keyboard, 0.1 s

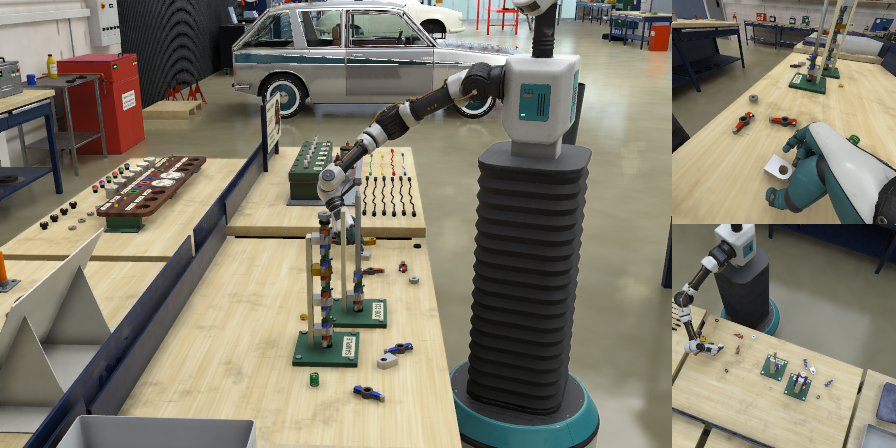R 73 799 2126, 52 85 -4, -7 -1 -100, 37, tips 15 11 125, 15 83 126, 6 43 74, -10 40 66, -21 39 60. Base. Camera 1587, 0 32 95, 100 1 0

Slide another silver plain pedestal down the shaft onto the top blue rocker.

> d1 f5 s4 q1 x4 thumb 0 5 0 index 0 -5 0
